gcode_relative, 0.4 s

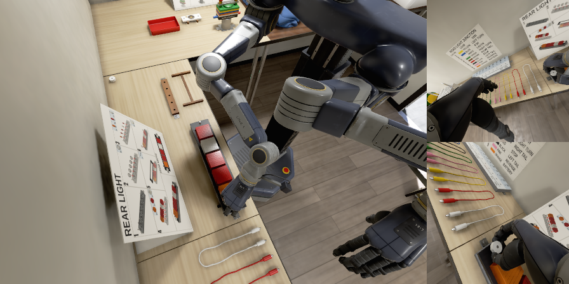R 505 206 49, 0 0 -100, 97 23 0, 19, tips 11 30 124, 25 64 125, 6 65 124, -10 40 61, -21 40 55. L 401 439 298, 0 0 -100, -100 0 0, 96, tips 15 12 123, 21 -106 124, 4 -106 125, -13 -107 122, -28 -104 102. Base. Camera 693 272 792, -33 -36 -87, -79 61 4

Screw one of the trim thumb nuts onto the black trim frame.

T1 G91 G1 X-0.3 Y0.2 Z0.0 A0.3 B0.3 C-20.5 S4.0
T1 M100 (thumb) 2.7 8.8 -5.0
T1 M100 (index) 0.1 -3.4 -1.2
T1 M100 (middle) 0.1 -3.6 -1.7
T1 M100 (ring) 0.1 1.0 -2.8
T1 M100 (little) -0.9 0.6 -2.6
